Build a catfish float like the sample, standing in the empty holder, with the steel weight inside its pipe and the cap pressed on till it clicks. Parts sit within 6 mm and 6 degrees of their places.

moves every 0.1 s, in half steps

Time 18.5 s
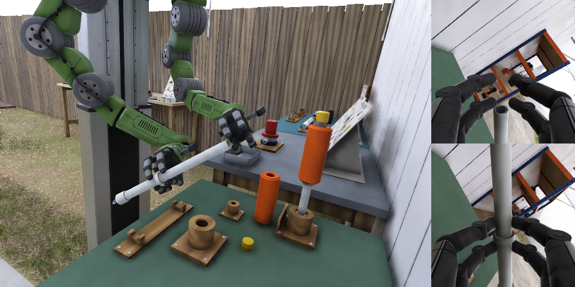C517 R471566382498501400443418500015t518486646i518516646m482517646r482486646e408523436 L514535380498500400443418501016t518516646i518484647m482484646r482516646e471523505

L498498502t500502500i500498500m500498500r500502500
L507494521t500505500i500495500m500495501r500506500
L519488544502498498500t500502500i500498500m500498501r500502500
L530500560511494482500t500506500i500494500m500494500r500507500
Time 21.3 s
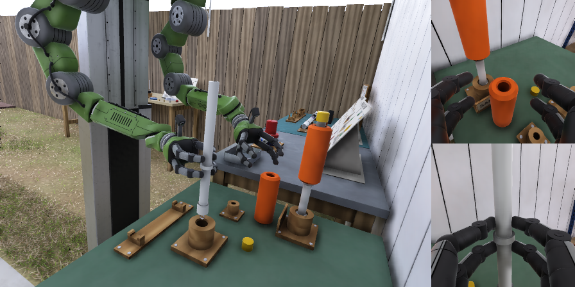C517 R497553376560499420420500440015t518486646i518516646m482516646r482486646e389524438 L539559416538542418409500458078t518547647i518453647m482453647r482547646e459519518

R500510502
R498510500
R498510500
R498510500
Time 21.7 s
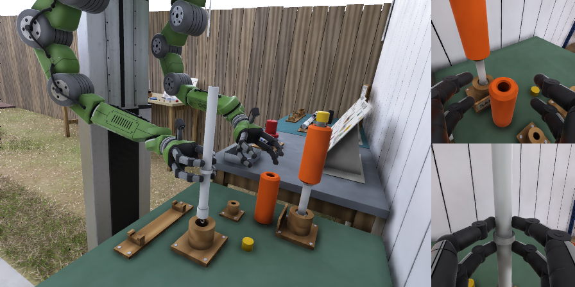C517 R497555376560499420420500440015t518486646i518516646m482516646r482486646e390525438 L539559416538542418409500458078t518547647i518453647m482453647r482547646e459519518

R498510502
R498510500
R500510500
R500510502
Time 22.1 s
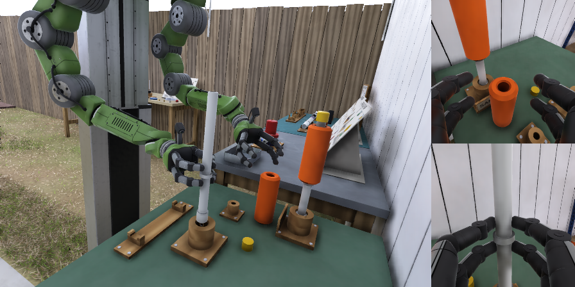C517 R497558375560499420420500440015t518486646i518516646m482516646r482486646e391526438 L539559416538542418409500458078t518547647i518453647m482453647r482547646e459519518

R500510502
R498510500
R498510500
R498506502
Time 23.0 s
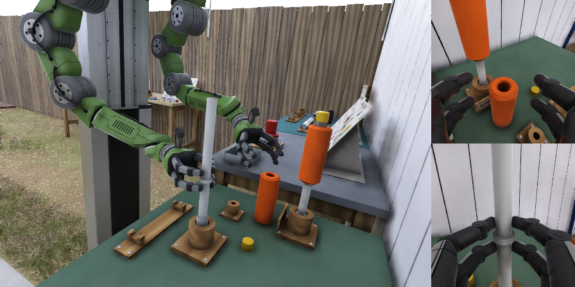C517 R497561376560499420420500440015t518486646i518516646m482516646r482486646e392527437 L539559416538542418409500458078t518547647i518453647m482453647r482547646e459519518

R500530500 L510546476500498500500t500493500i500508500m500509500r500491500
R500530500 L512564472t500497500i500502500m500502500r500498500
R500518500 L512570474t500495500i500506500m500506500r500493500
R500508502 L511560480t500501500i500499500m500499500r500502500
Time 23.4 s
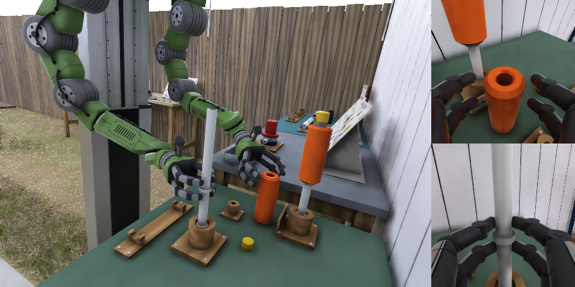C517 R497566375560499420420500440015t518486646i518516646m482516646r482486646e394529437 L542574409539542418410500457068t518542647i518458647m482458647r482541647e464525513

R498502502 L506544487m500499500
L501524496
hold
L498500502
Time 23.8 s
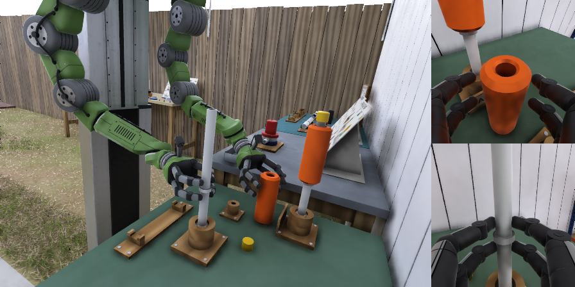C517 R497566375560499420420500440015t518486646i518516646m482516646r482486646e394529437 L543578408539542418410500457070t518543647i518457647m482457647r482543646e467527511

Lt500497500i500503500m500503500r500497500
Lt500492500i500508500m500509500r500491500
Lt500488500i500512500m500512500r500488500
Lt500488500i500512500m500512500r500488500
Lt500498500i500503500m500503500r500497500
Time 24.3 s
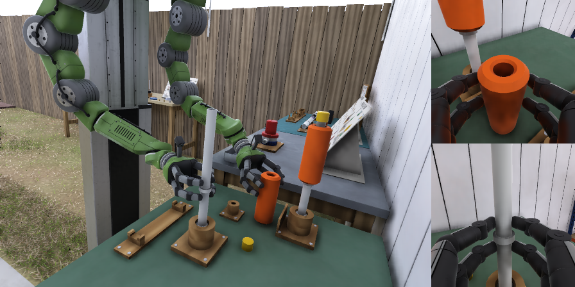C517 R497566375560499420420500440015t518486646i518516646m482516646r482486646e394529437 L543578408539542418410500457051t518533647i518466647m482467647r482534647e467527511

Lt500493499i500512498m500511498r500489498
Lt500486496i500522494m500521494r500479494
Lt500481494i500527491m500527491r500473491
Lm500525492r500473492
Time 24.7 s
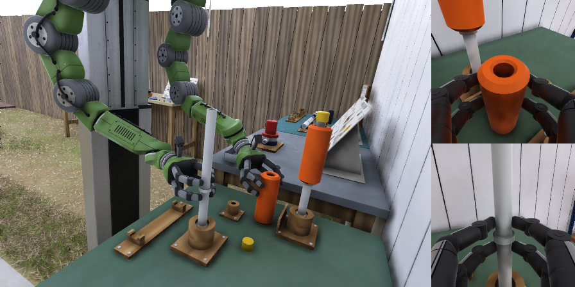C517 R497566375560499420420500440015t518486646i518516646m482516646r482486646e394529437 L543578408539542418410500457048t518532646i518468647m482469646r482532646e467527511

hold
hold
R498498500
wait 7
Rt500512495i500482492m500482492r500518492
Rt500503499i500494498m500495498r500505498
Rt500499500i500501500m500501500r500499500
Rt500499500i500501500m500501500r500499500
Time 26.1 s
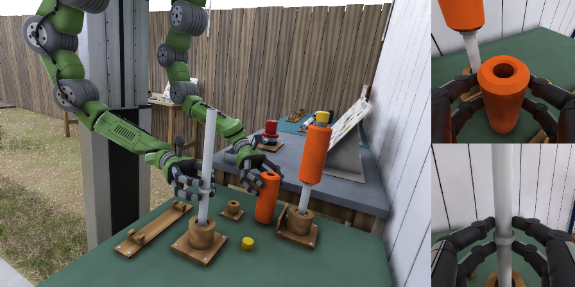C517 R497566375560499420420500440018t518484647i518518646m482518646r482484646e394529437 L543578408539542418410500457047t518531646i518468646m482469646r482532646e467527511

Rt500498500i500502500m500502500r500499500
Rt500498500i500502500m500502500r500498500
Rt500495500i500504500m500504500r500495500
Rr500495500
Rt500496500i500502500m500502500
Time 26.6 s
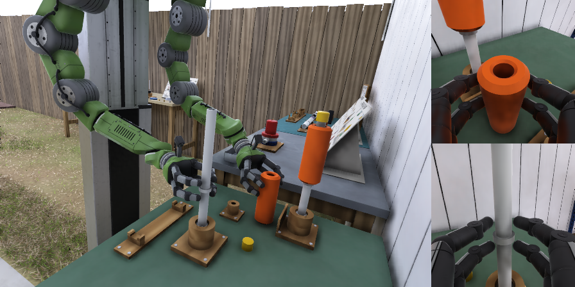C517 R497566375560499420420500440026t518479647i518522646m482522646r482480646e394529437 L543578408539542418410500457047t518531646i518468646m482469646r482532646e467527511

hold
R495500507t500497500i500503500m500503500r500496500 L498492500
R480500526t500495500i500505500m500505500r500495500 L496472499
R459500545500502500500 L493448491498504502500
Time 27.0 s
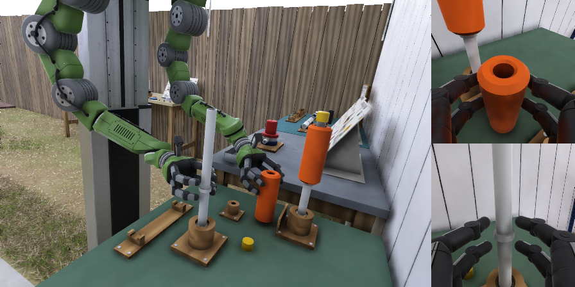C517 R496566378560499420420500440033t518476647i518524646m482524646r482476646e392528437 L543576408539542418410500457047t518531646i518468646m482469646r482532646e466526511

R430500554500512498500 L479426471492512503500
R410498555498518498500 L464412453486520504500
R418498560498512500500 L459406444485528506500
R441500560500502500500 L457404444483532505500
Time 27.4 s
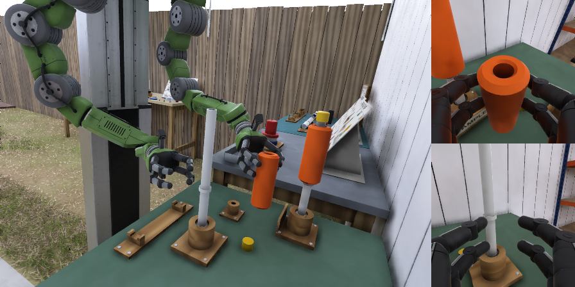C517 R481567388553499415415500447038t518473647i518527646m482527646r482473646e382525432 L537561400529537412406495467047t518531646i518468646m482469646r482532646e468523510

R468500538500490500500 L459400448482538503500
R486500514498484500500 L460396454484542503500
R494498503498488498500 L463390461484548501500
R496498503500496498500 L464388467486552498500
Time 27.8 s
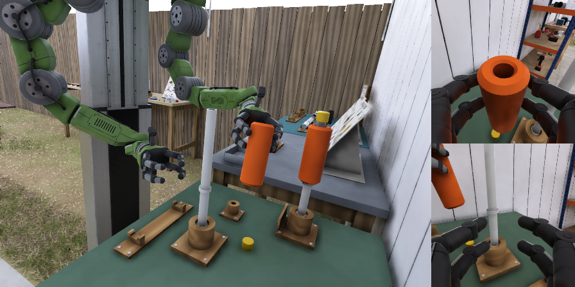C517 R474567395560499420420500440038t518473647i518527646m482527646r482473646e376523428 L527536388497526403400491501047t518531646i518468646m482469646r482532646e474521503

L466384475489552496500
R500500502 L464384479495550493500
L463384484500546490500
L460380488508542487500
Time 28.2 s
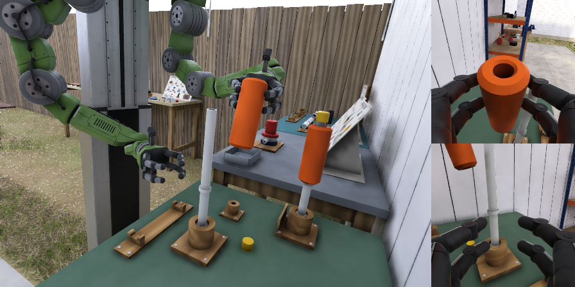C517 R475567395560499420420500440038t518473647i518527646m482527646r482473646e376523428 L518511383464523409407497536047t518531646i518468646m482469646r482532646e486514492

L456380493516538483500
L450390492521530482500
L442426479518520487500
L436462468513512492500
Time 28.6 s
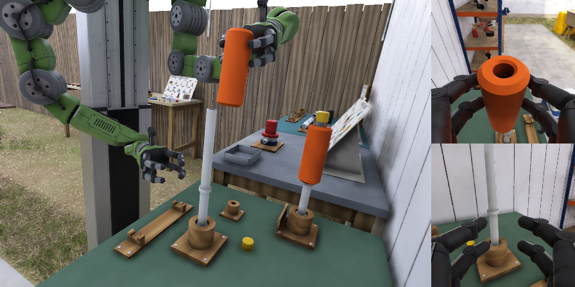C517 R474567395560499420420500440038t518473647i518527646m482527646r482473646e376523428 L507491380449539423417500555047t518531646i518468646m482469646r482532646e493500481

L447490470505506495500
L462500480502502498500
L480502491
hold
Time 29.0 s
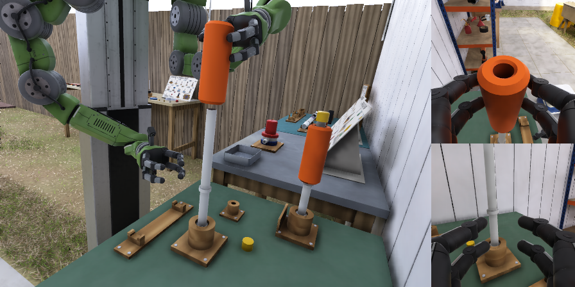C517 R474567395560499420420501440038t518473647i518527646m482527646r482473646e376523428 L498490375448543426418500557047t518531646i518468646m482469646r482532646e491499477

hold
hold
hold
L498500502
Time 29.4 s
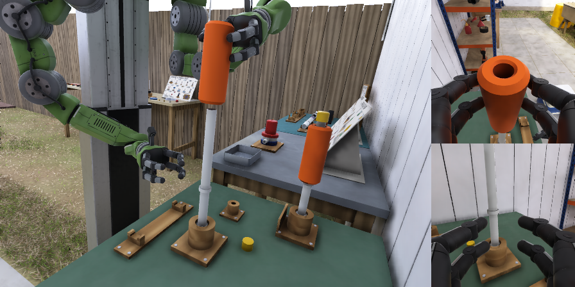C517 R474567395560499420420500440038t518473647i518527646m482527646r482473646e376523428 L498490375448542426418500557047t518531646i518468646m482469646r482532646e491499477

L499508504501500496500
L499516506
L499520504501500496500
L498522502
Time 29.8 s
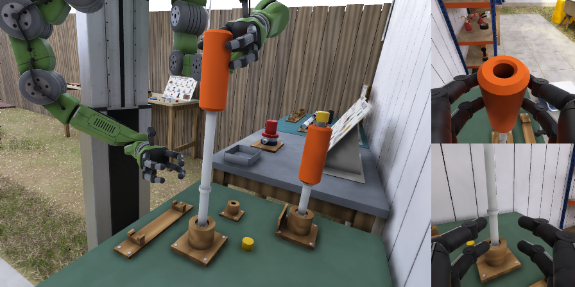C517 R474567395560499420420500440038t518473647i518527646m482527646r482473646e376523428 L498494375449545426418502557047t518531646i518468646m482469646r482532646e490500478

L498528502
L498538502
L500558502
L500576502
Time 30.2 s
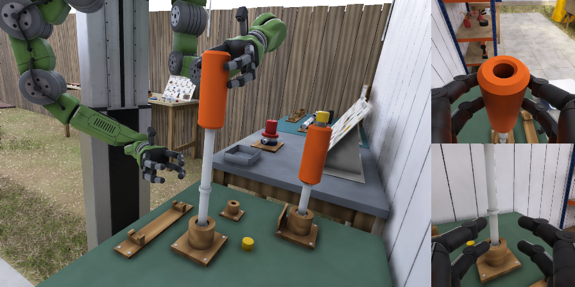C517 R474567395560499420420500440038t518473647i518527646m482527646r482473646e376523428 L498503375449545426418502557047t518531646i518468646m482469646r482532646e489504480

L499590504
L499598504
L500598502
L500592502
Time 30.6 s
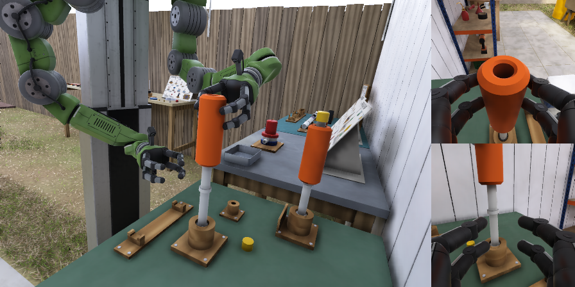C517 R474567395560499420420500440038t518473647i518527646m482527646r482473646e376523428 L499524375449545426418502558047t518531646i518468646m482469646r482532646e487511483

L498576502
L498558502
L498536502
L498520502
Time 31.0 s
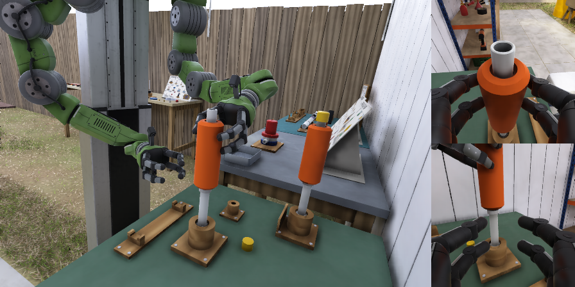C517 R474567395560499420420500440038t518473647i518527646m482527646r482473646e376523428 L498537375449544426418502557047t518531646i518468646m482469646r482532646e486515484

L498508502
hold
L500500502
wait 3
Lt500491498i500513497m500513497r500486497
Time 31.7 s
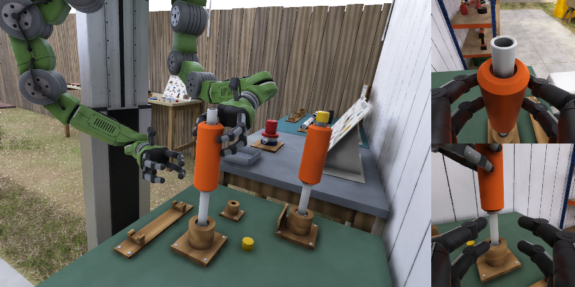C517 R474567395560499420420500440038t518473647i518527646m482527646r482473646e376523428 L499538375449545426418502557049t519532646i518467646m482468646r482533646e486516484

Lt500501500i500501500m500501500r500499500
Li500499500m500499500r500501500
Lt500501500i500499500m500499500r500501500
Lt500501500i500498500m500498500r500501500
Lt500502500i500498500m500498500r500502500
Lt500506500i500494500m500494500r500506500
L498498502i500495500
Lr500504500
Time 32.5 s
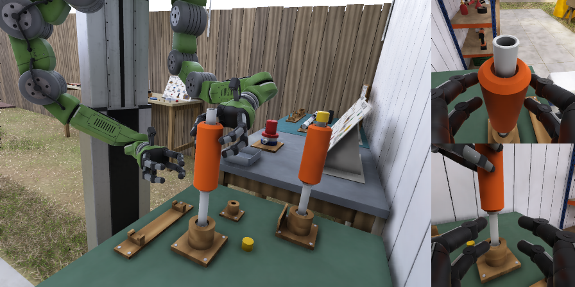C517 R474567395560499420420500440038t518473647i518527646m482527646r482473646e376523428 L499539375449545426418502557059t519537646i518463646m482464646r482537646e486516484

Li500499500r500501500
L506498515t500505500i500495500m500495500r500505500
L522498535
L536508551499502494500
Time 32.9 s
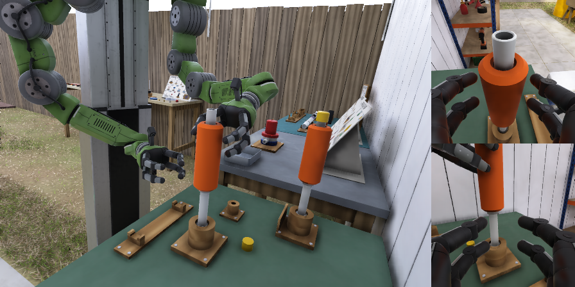C517 R474567395560499420420500440038t518473647i518527646m482527646r482473646e376523428 L501539379450545426418502557069t519543646i518458646m482458646r482542646e486516486

L544526558497506480500
L539548542496510464500
L522570513494516448500
L515578490494520438500
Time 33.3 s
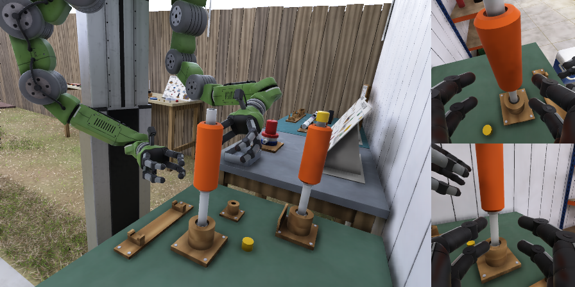C517 R474567395560499420420500440038t518473647i518527646m482527646r482473646e376523428 L509549387456554428426524563072t519544646i518456646m482457646r482544646e485519490

L515576481496524436500
L520568483498526436500t500494500i500506500m500505500r500494500
L524562484498528436500t500489500i500511500r500489500
L528554485500530437500t500495500i500506500m500505500
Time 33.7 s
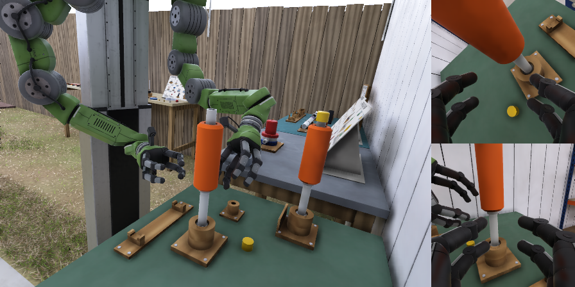C517 R474567395560499420420500440038t518473647i518527646m482527646r482473646e376523428 L513563383470568433453551572067t519541646i518459646m482459646r482542646e485522486

L528546485502532439500t500495500i500505500m500505500r500495500
L530540487504532439500t500497500i500503500m500505500r500497500
L528538485505534441500m500505500
L526534486505538442500t500496499i500507499m500507499r500492499
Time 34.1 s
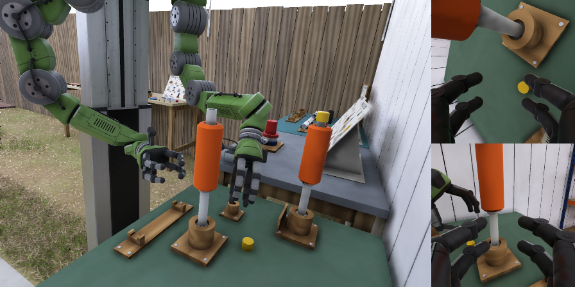C517 R474567395560499420420500440038t518473647i518527646m482527646r482473646e376523428 L520574380487579440499561580053t519534646i518465646m482464646r482534646e486523482

L522530488507540444500t500499500i500501500m500501500r500499500
L519526491507540444500m500500501
L513524492510542446500t500501501m500499501
L509522494510544448500
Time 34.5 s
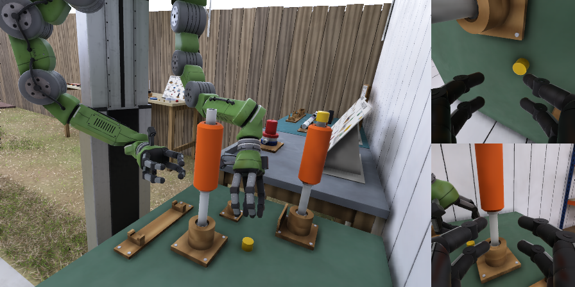C517 R474567395560499420420500440038t518473647i518527646m482527646r482473646e376523428 L526582378505584446551544574049t519533646i518468646m482467647r482532646e485524479

L503520495510544448500
L501518494509542452500
L499514496509540456500
L498512498506534463500
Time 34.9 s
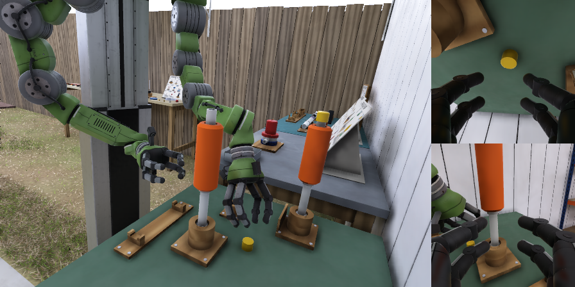C517 R474567395560499420420500440038t518473647i518527646m482527646r482473646e376523428 L527586376517584449580518557050t519533647i518467646m482467647r482532646e483526478

L498508498505524471500
L498506500503516481500
hold
hold
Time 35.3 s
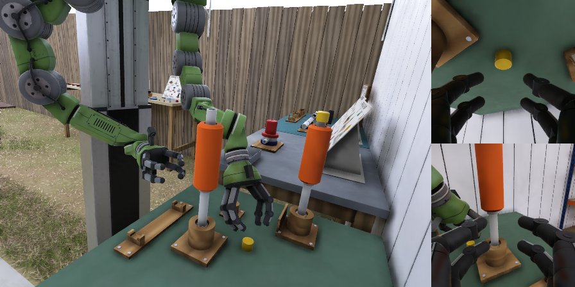C517 R474567395560499420420500440038t518473647i518527646m482527646r482473646e376523428 L527588376524582448591500542050t519533647i518467646m482467647r482532646e481527479

hold
hold
hold
L503522493t500497500i500503500m500503500r500498500
L508546485t500496499i500506499m500506499r500495499
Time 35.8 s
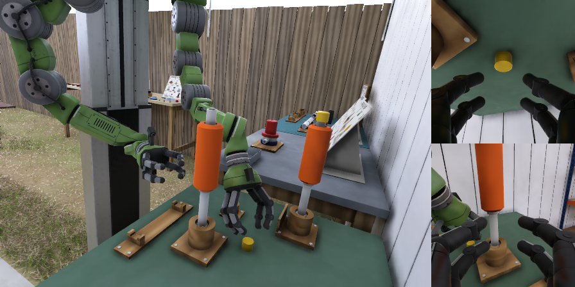C517 R474567395560499420420500440038t518473647i518527646m482527646r482473646e376523428 L527590375524582448591500542049t519532647i518468646m482468647r482532646e482527478

L508550485t500487497i500518496m500519495r500482496
L506540489t500498500i500502500m500503500r500498500
L501524496t500502501i500497501m500496501r500503501
Li500492502
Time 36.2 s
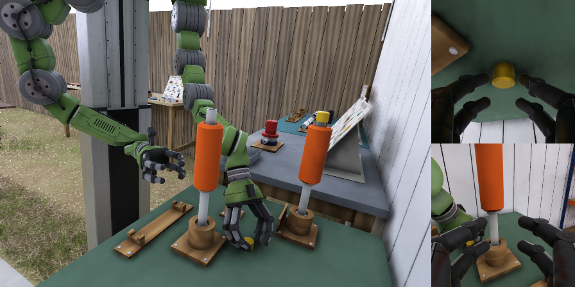C517 R474567395560499420420500440038t518473647i518527646m482527646r482473646e376523428 L529599372524582448591500542039t519528646i518473646m482473646r482527646e484526473

Lm500495501r500504501
Lt500497500i500502500m500503500r500498500
Lt500491500i500509500m500510500r500492500
Lt500488500i500511500m500512500r500489500
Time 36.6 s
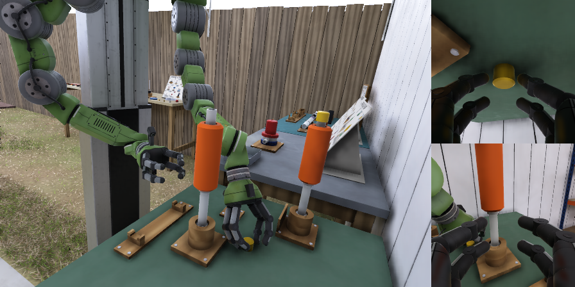C517 R474567395560499420420500440038t518473647i518527646m482527646r482473646e376523428 L528599372524582448591500542036t519526646i518474646m482474647r482526646e484526473

Lt500488500i500511500m500512500r500489500
Lt500498499i500503499m500504499r500497499
Lt500490495i500517493m500515493r500486494
Lt500480490i500531485m500526486r500474487
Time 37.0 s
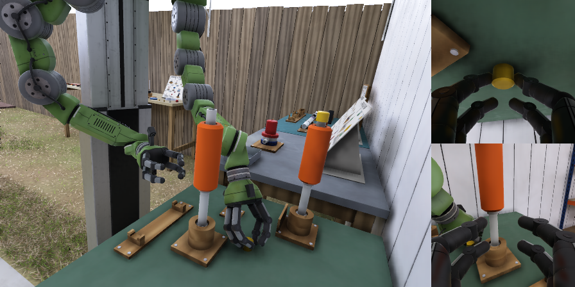C517 R474567395560499420420500440038t518473647i518527646m482527646r482473646e376523428 L528599372524582448591500542022t519519646i518480646m482490643r482512643e484526473

Lt500474487i500536480m500531482r500469483
Lt500475488i500535481m500520488r500479488
Lt500473487i500537480m500521488r500479488
hold
hold
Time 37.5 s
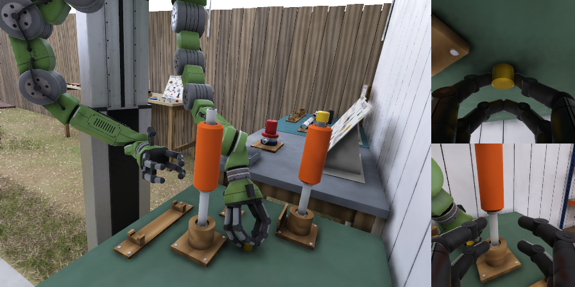C517 R474567395560499420420500440038t518473647i518527646m482527646r482473646e376523428 L528599372524582448591500542020t519517645i518481646m482496641r482506641e484526473

L500472500
L502440498501500504500
L505408491500502510500
L507388483498504514500
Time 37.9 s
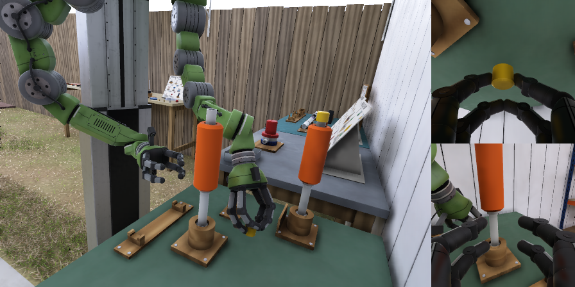C517 R474567395560499420420500440038t518473647i518527646m482527646r482473646e376523428 L529584371520583447591505542020t519517645i518481646m482496641r482506641e484525474

L505376479499506516500
L501368482500506514500
L497368484500506510500
L492368487499506506500
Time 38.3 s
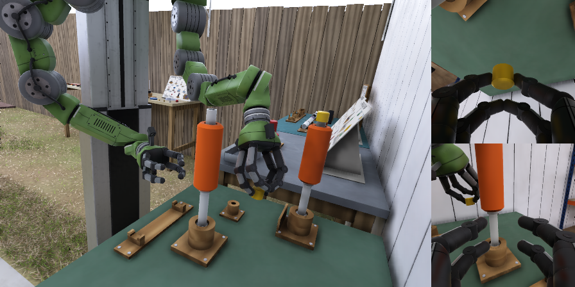C517 R474567395560499420420500440038t518473647i518527646m482527646r482473646e376523428 L529557366511583446592513538020t519517645i518481646m482496641r482506641e488517469

L485368494
L476368500500504500500
L466370505499502496500
L457376513501498492500
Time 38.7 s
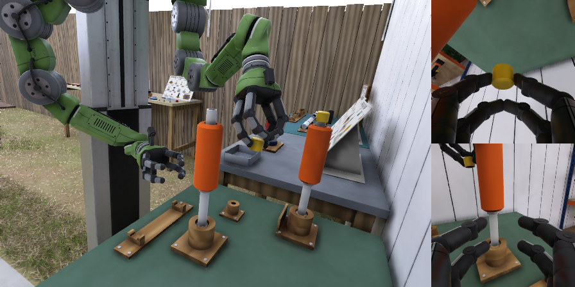C517 R474567395560499420420500440038t518473647i518527646m482527646r482473646e376523428 L523529367512583445592511537020t519517645i518481646m482496641r482506641e488508466

L443384521502494488500
L431396527503492483500
L419430523504492487500
L413466516503494491500
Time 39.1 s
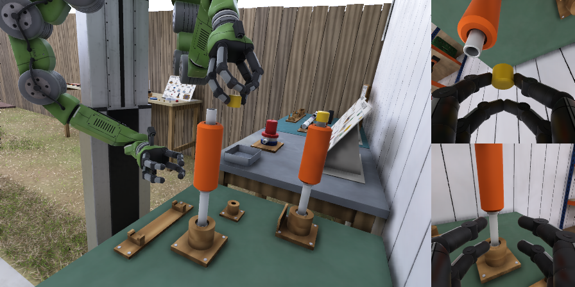C517 R474567395560499420420500440038t518473647i518527646m482527646r482473646e376523428 L508511371523582447591502542020t519517645i518481646m482496641r482506641e480503466

L426490508
L446504505
L472504502
hold
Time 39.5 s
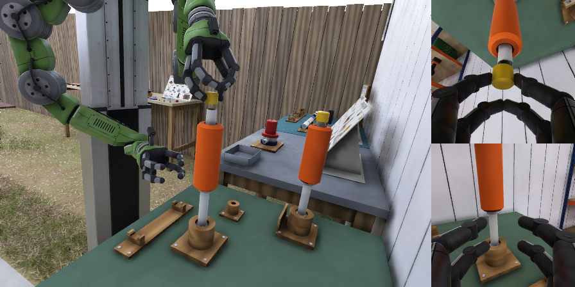C517 R474567395560499420420501440038t518473647i518527646m482527646r482473646e376523428 L498511372524582448591500542020t519517645i518481646m482496641r482506641e474504467

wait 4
L499498504
hold
hold
L501500504i500538479m500522487r500477487
